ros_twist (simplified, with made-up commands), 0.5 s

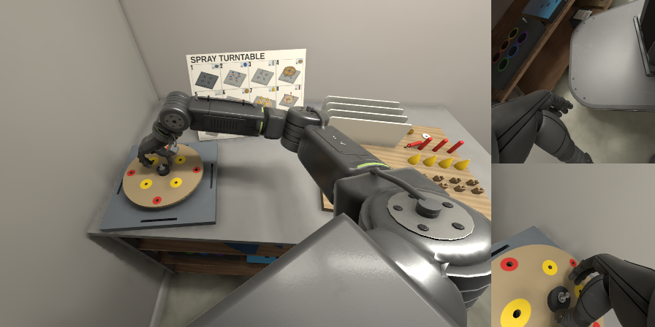R 549 -14 926, 1 0 -100, 53 85 1, 46, tips 13 10 104, 20 68 105, 5 69 105, -8 33 54, -18 33 49. L 110 258 432, -30 35 -89, -57 68 46, 81, tips 13 10 103, 18 -89 104, 3 -90 105, -11 -90 102, -24 -88 86. Base. Head -32 52. Camera 116 -40 1375, 52 -33 -79, -53 -85 0

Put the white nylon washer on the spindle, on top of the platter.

right_twist: {linear: {x: 0.000, y: 0.000, z: 0.003}, angular: {x: 0.00, y: 0.00, z: 0.00}}
right_gripper: {position: 0.047}
right_thumb: {thumb_x: 0.000, thumb_y: 0.000, thumb_z: 0.000}
right_index: {index_x: 0.000, index_y: 0.003, index_z: 0.000}
right_middle: {middle_x: 0.000, middle_y: 0.000, middle_z: 0.000}
right_ring: {ring_x: 0.000, ring_y: 0.000, ring_z: 0.000}
right_little: {little_x: 0.000, little_y: 0.000, little_z: 0.000}
left_twist: {linear: {x: 0.000, y: 0.000, z: 0.000}, angular: {x: 0.00, y: 0.00, z: 0.00}}
left_gripper: {position: 0.081}
left_thumb: {thumb_x: 0.000, thumb_y: 0.000, thumb_z: 0.000}
left_index: {index_x: 0.000, index_y: 0.000, index_z: 0.000}
left_middle: {middle_x: 0.000, middle_y: 0.000, middle_z: 0.000}
left_ring: {ring_x: 0.000, ring_y: 0.000, ring_z: 0.000}
left_little: {little_x: 0.000, little_y: 0.000, little_z: 0.000}
cmd_vel: {linear: {x: 0.000, y: 0.000}, angular: {z: 0.000}}
head: {pan: 0.00, tilt: 0.00}
